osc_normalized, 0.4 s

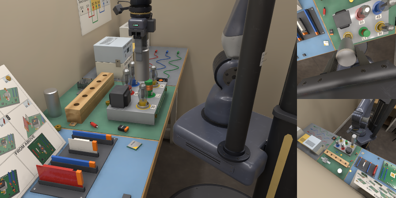R 293 177 254, 0 1 -100, 54 -84 -1, 49. Base. Camera -297 705 517, 64 -60 -48, -69 -72 -2

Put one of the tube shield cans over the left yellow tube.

[0.022, -0.033, -0.038, 0.000, 0.000, 0.000, 0.29, 0.000, 0.000, 0.000]
